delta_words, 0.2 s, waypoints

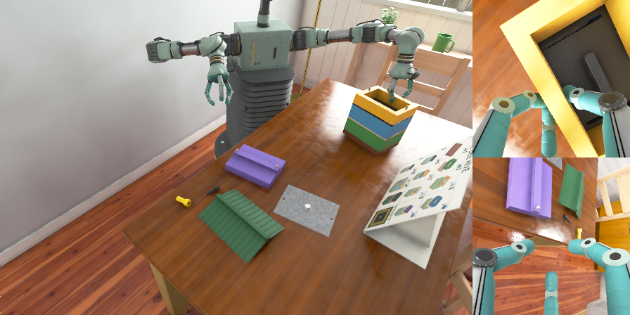R -48 605 1001, 12 64 -76, -78 -42 -47, 50, tips 0 -33 146, 28 17 146, -28 17 146. L 706 615 1067, 3 96 -28, -84 -13 -53, 15, tips 0 24 146, 7 -8 142, -9 -9 143. Base. Camera 807, 2 68 74, 100 -3 0

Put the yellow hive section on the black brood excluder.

R right 0 tipaway 0 open 1t500499500i501500501m499500501 L right 1 down 2 away 1 tipright 1 close 14t500501500i499500500m501500500 B500500500
